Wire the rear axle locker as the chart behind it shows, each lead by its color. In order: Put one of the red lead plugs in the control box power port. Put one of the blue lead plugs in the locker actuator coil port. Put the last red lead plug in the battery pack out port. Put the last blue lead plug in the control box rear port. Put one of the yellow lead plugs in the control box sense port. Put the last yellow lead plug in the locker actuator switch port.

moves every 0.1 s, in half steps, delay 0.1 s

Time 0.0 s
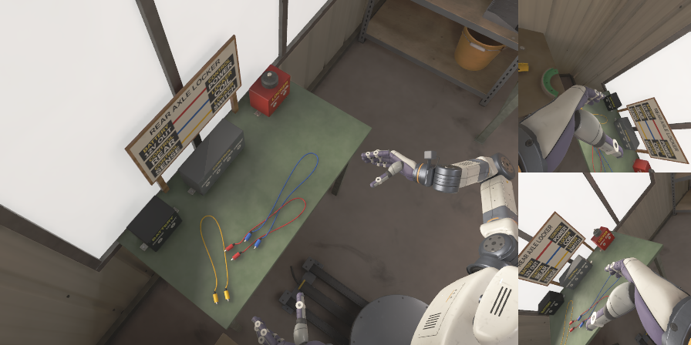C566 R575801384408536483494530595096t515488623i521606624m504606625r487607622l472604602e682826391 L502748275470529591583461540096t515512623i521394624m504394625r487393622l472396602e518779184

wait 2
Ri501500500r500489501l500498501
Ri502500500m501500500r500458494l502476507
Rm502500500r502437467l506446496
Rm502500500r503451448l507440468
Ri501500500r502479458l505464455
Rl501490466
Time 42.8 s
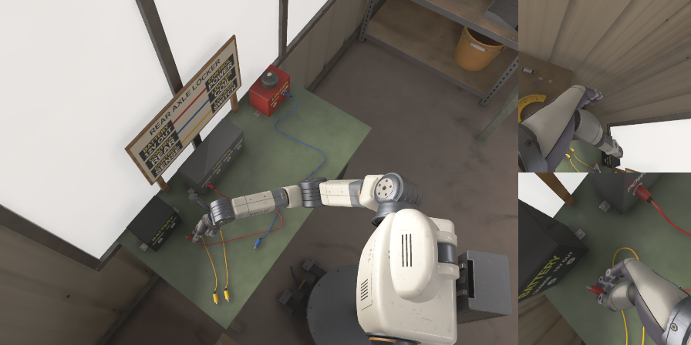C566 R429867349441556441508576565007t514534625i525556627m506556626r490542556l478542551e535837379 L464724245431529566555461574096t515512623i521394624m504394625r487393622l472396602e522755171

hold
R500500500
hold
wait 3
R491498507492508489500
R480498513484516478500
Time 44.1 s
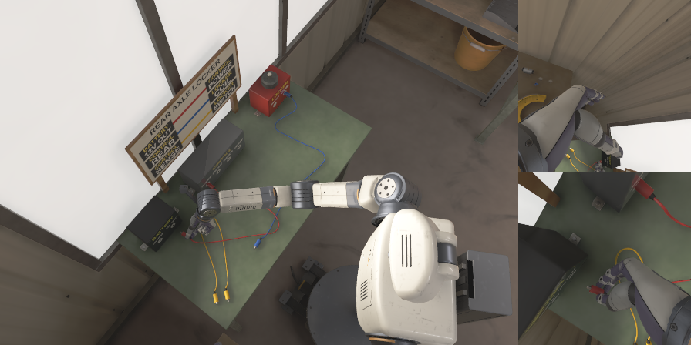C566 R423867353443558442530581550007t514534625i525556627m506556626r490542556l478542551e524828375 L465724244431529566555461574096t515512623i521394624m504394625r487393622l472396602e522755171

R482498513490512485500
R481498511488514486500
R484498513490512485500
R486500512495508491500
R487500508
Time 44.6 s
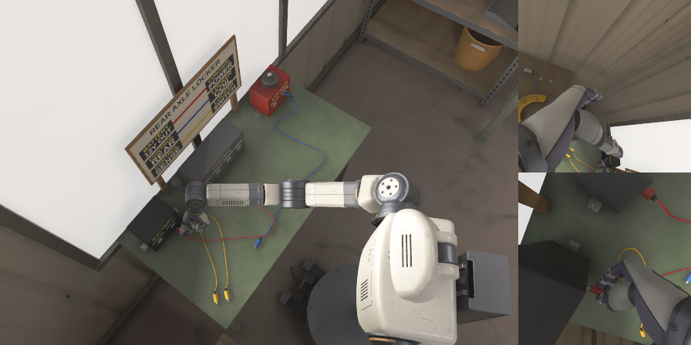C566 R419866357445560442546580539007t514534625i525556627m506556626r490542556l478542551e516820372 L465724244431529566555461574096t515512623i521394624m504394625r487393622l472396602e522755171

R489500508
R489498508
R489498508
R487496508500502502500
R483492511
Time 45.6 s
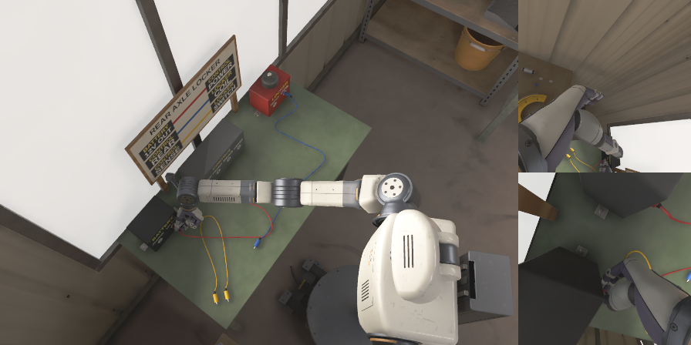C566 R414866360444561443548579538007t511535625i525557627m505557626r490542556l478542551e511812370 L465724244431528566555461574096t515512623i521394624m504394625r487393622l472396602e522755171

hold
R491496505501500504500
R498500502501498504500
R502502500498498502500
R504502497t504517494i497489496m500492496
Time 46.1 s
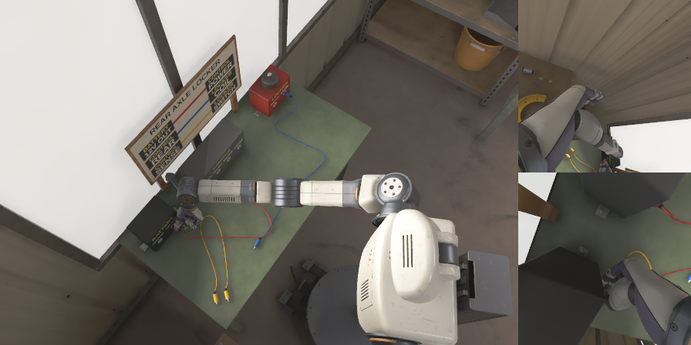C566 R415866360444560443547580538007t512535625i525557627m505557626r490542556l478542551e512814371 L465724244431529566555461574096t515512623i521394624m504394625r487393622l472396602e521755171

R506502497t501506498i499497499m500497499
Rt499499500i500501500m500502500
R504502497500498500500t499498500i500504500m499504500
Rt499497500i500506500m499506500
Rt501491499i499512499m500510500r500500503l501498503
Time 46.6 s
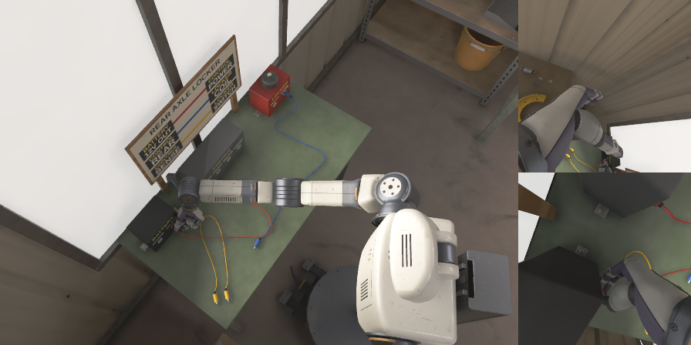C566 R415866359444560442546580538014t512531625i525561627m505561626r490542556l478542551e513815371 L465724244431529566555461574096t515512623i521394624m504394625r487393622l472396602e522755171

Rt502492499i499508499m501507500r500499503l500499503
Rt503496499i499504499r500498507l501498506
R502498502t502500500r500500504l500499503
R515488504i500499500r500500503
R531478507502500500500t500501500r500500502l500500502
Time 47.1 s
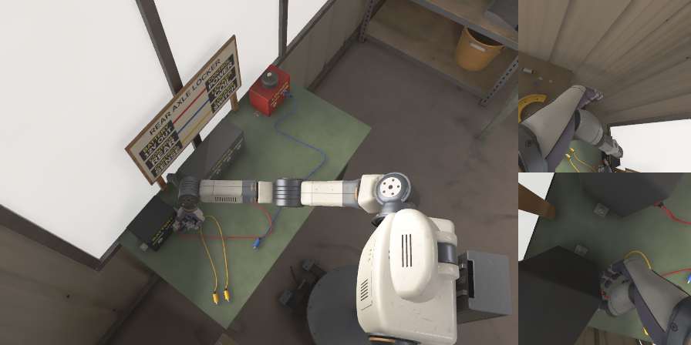C566 R416865359444560442546580538027t515525624i524568626m506567626r490541562l478540556e514817372 L464725244431529566555461574096t515512623i521394624m504394625r487393622l472396602e522755171

R546472507510498500500t500501500e537540533
R553470502522494501500r500500502
R548476497531492501500r500500502l501500502
R537486492535490501500
R529492489536490500500r500499501
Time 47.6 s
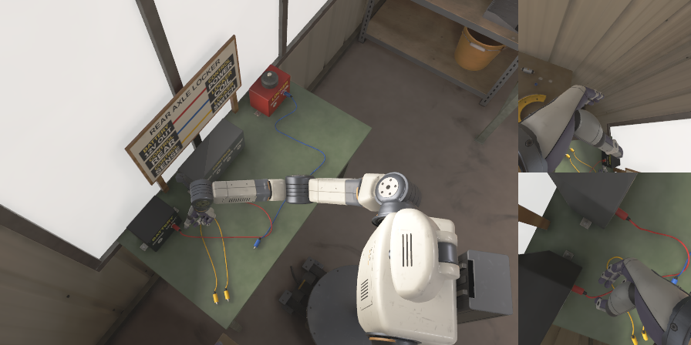C566 R428859360446570453543571556026t515526624i524567626m506567626r490541565l479539559e523825378 L465724244431529566555461574096t515512623i521394624m504394625r487393622l472396602e522755171

R525492490538490500500
R525494490538490500500
R527494490536490500500
R529494489537488502500
R529494489537488502500
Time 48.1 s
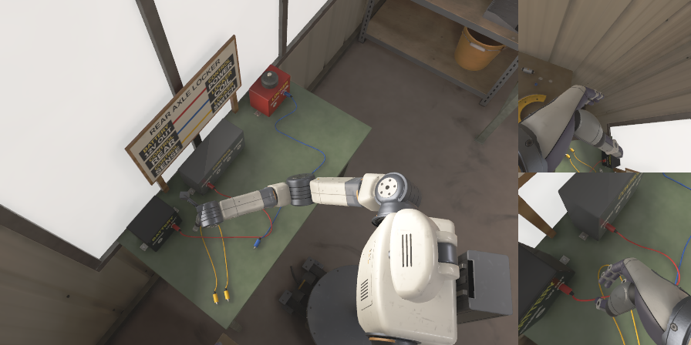C566 R435858358449582474536548580026t515526624i524567626m506567626r490540566l479540559e525827379 L465725244431529566555461574096t515512623i521394624m504394625r487393622l472396602e522755171

R531496489536486500500e504500512
R531496489535484501500
R535496491535482501500
R539498488533480501500
R541498490529476502500
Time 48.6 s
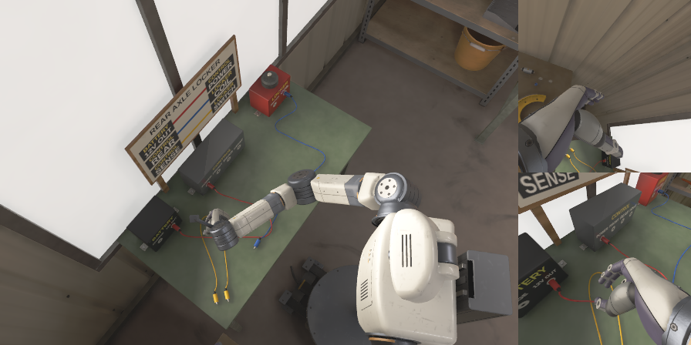C566 R444857356451587494523520595026t515526624i524567626m506567626r490540566l479540559e527828382 L464725244431529566555461574096t515512623i521394624m504394625r487393622l472396602e522755171

R543498489526472500500
R545500489524470500500
R547500489522468499500
R549502488520466499500e523494541
R549502490520466499500
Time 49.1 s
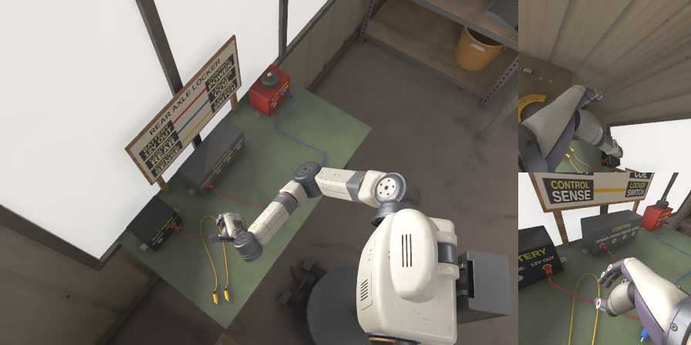C566 R456857353451587499495499600026t515526624i524567626m506567626r490540566l479540559e533829391 L464724244431529566555461574096t515512623i521394624m504394625r487393622l472396602e522755171

R547504491518466497500
R547504489516466496500
R547506489514464496500
R549506490513464494500
R547506491511464490500e522482539
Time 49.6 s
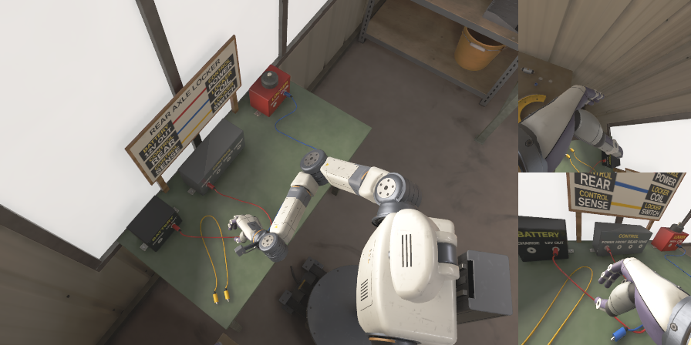C566 R469858350455589497464485592026t515526624i524567626m506567626r490540566l479540559e540827400 L464725244431529566555461574096t515512623i521394624m504394625r487393622l472396602e522755171

R545506491510466488500e518480538
R543508491510466486500
R541508490508466485500
R539510490507466483500
R537510492507466481500
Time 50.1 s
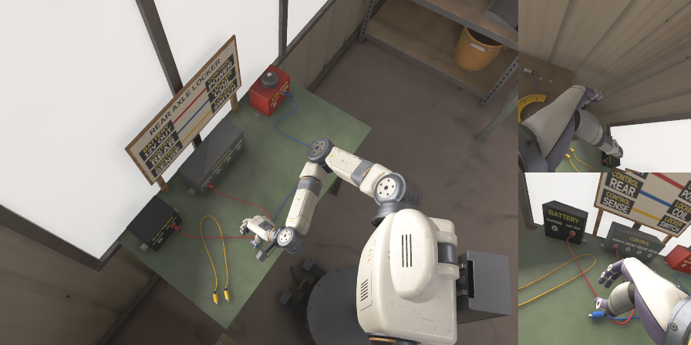C566 R481860348468595492436485575026t515526624i524567626m506567626r490540566l479540559e545823409 L465725244431529566555461574096t515512623i521394624m504394625r487393622l472396602e522755171

R533514493507466479500
R529516493507468481500e506476523
R520522497507470481500
R508528499507472481500
R500528502504480485500
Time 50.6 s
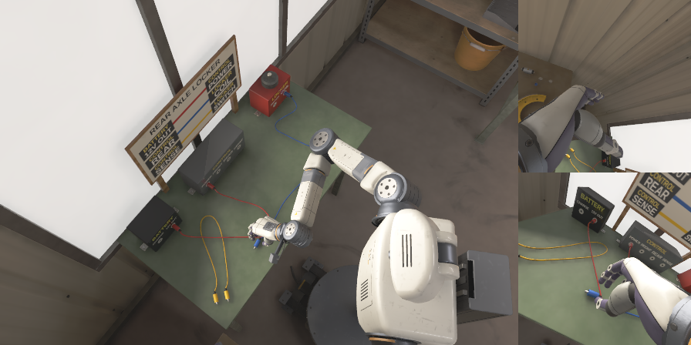C566 R488866346488599492416494553026t515526624i524567626m506567626r490540566l479540559e546818414 L465724244431529566555461574096t515512623i521394624m504394625r487393622l472396602e522755171

R496524503502486490500
R496512503
hold
R498500500500500500500
hold
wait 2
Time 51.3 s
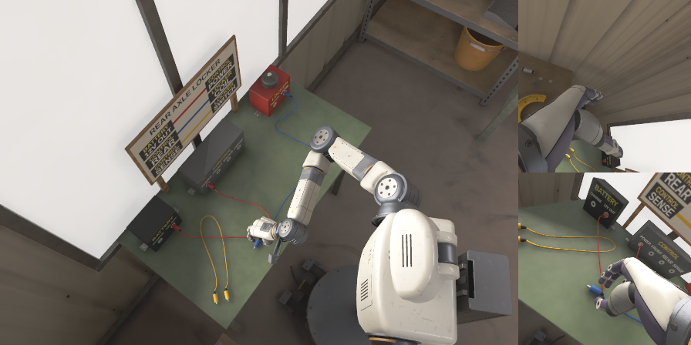C566 R487869347493600493412497548026t515526624i524567626m506567626r490540566l479540559e547817415 L465724244431529566555461574096t515512623i521394624m504394625r487393622l472396602e522755171

hold
R493508497500498500500t500503499i500498499m500498499
R485518496t501509498i499495499m500495498r500500499l500500499
R485528496t501504499i499498499m500497499r500501500l500499500
R490530498t501508498i499496499m500496499r500501498l500500498
R496524499t500496501i500502501m500502501r500500501l501500501
R500516500t500502500i500499500m500499500r500499500l501500500
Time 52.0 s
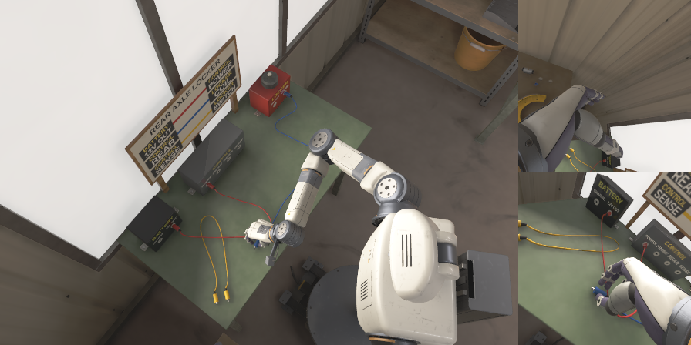C566 R484874346494600493412498547014t516534623i523563624m506563624r490541565l478539558e546819413 L464725244431529566555461574096t515512623i521394624m504394625r487393622l472396602e522755171

R502508502t500508498i500495499m500496498r500500497l500500498
R503502506t499497501i501501500m500501500r500500501l500500501
R504500510l500500501
R504500512t499493502i500503501m501503502r500500502
R505500509t500497501
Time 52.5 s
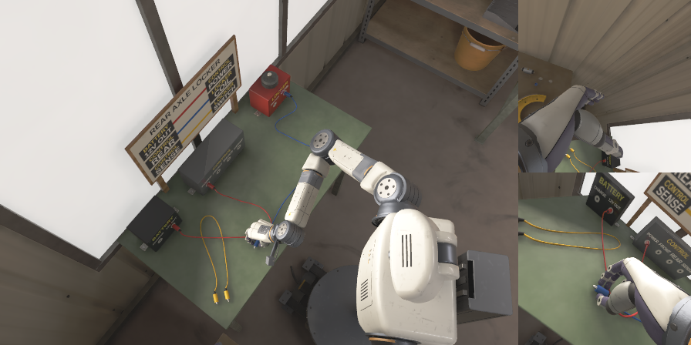C566 R485876347493600493412497547019t515530624i524564625m506564625r490540566l479539559e548819414 L464725244431529566555461574096t515512623i521394624m504394625r487393622l472396602e522755171

R505500507
R503500506
Rm499500500
Rt500501500
hold
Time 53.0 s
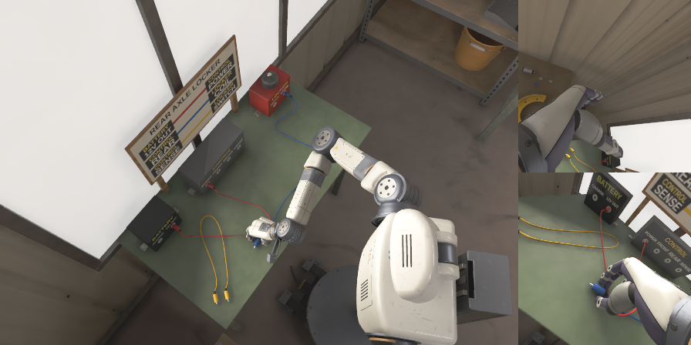C566 R486876349493600493412497547021t515529625i523565625m506565626r490540566l479539559e549818415 L465725244431529566555461574096t515512623i521394624m504394625r487393622l472396602e522755171

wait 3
R500502502500502500500
R501502504500506500500t500506500i500495500m500494500
R501504504
R500506502t500506500i500494500m500494500
R502508500t500504500i500494500m500494500
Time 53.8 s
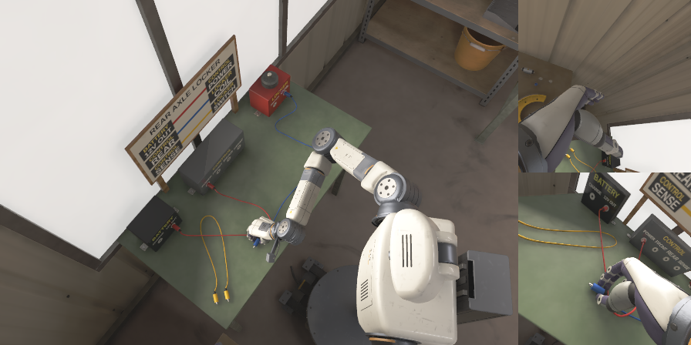C566 R486876349493599493413497549012t515533625i524561626m506560626r490540566l479539559e549819415 L465724244431529566555461574096t515512623i521394624m504394625r487393622l472396602e522755171

Rt500501500i500499500m500494500
Rt500504499i500497499m500498499
Rt501512497i499493498m500495498r500500499l500500499
Rt502519494i498490497m500493496r500500497l501500497
Rt502523492i498488496m499490496
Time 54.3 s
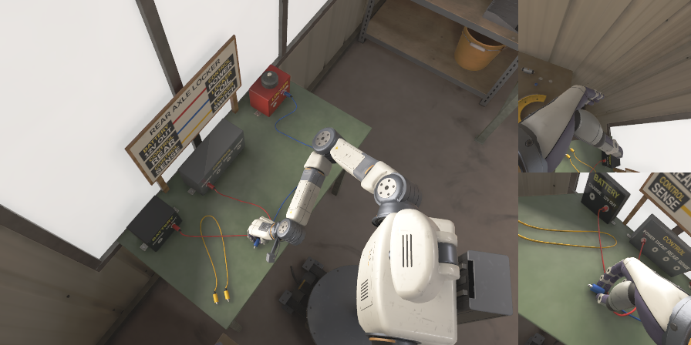C566 R486876349493599493413497549008t515535625i524559626m506557625r490540565l479539558e549819414 L465724244431529566555461574096t515512623i521394624m504394625r487393622l472396602e522755171

Rr500500497l501501497
R500508502500500500500r500500497
Rl500500498
Rr500500497l500500498
hold
R502496502r500501497l500501498e496492503
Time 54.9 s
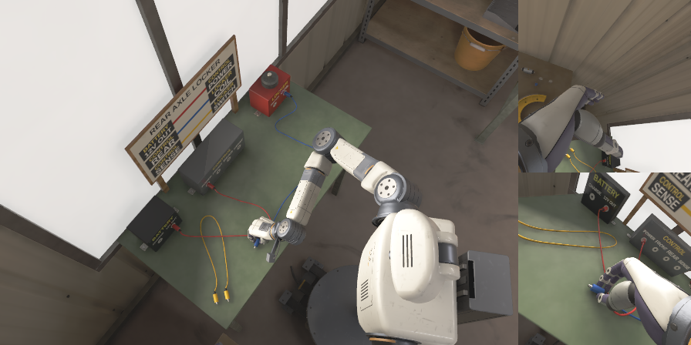C566 R486876349492599493413497549007t514535625i525558626m505556625r490540559l479540554e549819415 L465724244431528566555461574096t515512623i521394624m504394625r487393622l472396602e522755171

R502478502e493486505
R499452506501504504500e496482511
R498434516500512512500r500501498l500501499e502482514
R500436528501520520500
R502456536502524524500
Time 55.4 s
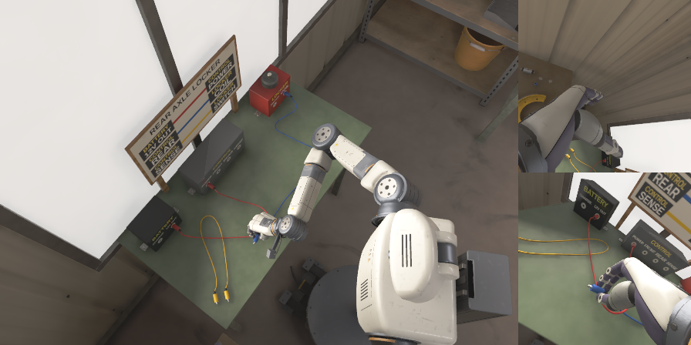C566 R486864353485599494418491556007t514535625i525558626m505557626r490542556l478541552e549815417 L465724244431529566555461574096t515512623i521394624m504394625r487393622l472396602e522755171

R500472540502528526500t503522492r499502499l500500499
R500482542500528526500
R499484545500530524500
R499484549499532522500
R497486549499534520500e509502503
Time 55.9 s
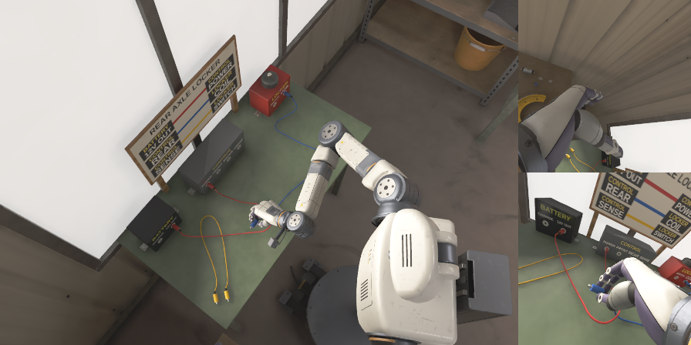C566 R485858364463593501439474575007t514535625i525558626m505557626r490543556l478542551e555816419 L465724244431529566555461574096t515512623i521394624m504394625r487393622l472396602e522755171

R498488555498536516500
R497488557496538511500
R495490559493538507500
R493494560491538505500
R495498559488538504500
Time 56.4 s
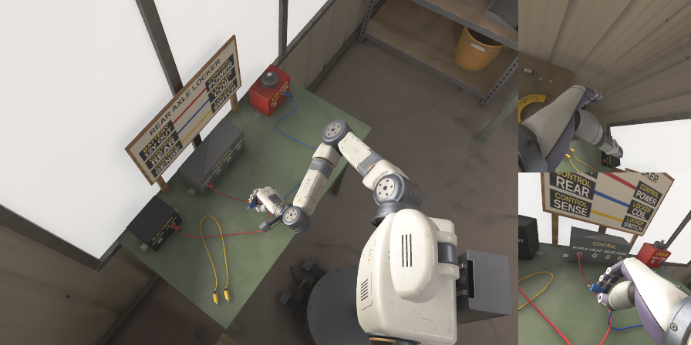C566 R484855380455589511470474592007t514535625i525558626m505557626r490543556l478542551e558816420 L465724244431529566555461574096t515512623i521394624m504394625r487393622l472396602e522755171

R495500559486536504500e509492509
R495502559484536502500e510488511
R495504559480534503500
R494506556474530504500
R496508553470526505500
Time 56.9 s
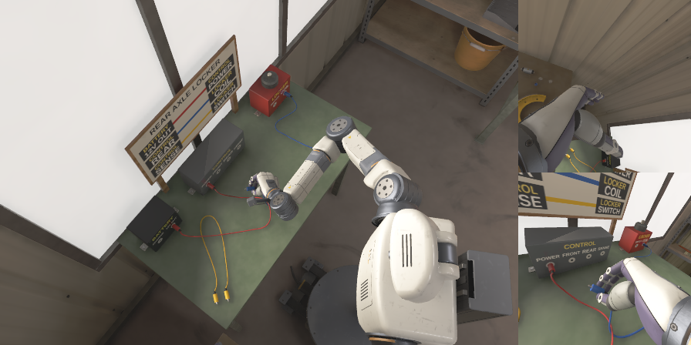C566 R483856395456589510500489599007t514535625i525558626m505557626r490543556l478542551e562814423 L464725244431529566555461574096t515512623i521394624m504394625r487393622l472396602e522755171

R496508551468524503500
R497512549468520503500
R497512545466518505500
R497514543464518506500
R496516541464518506500
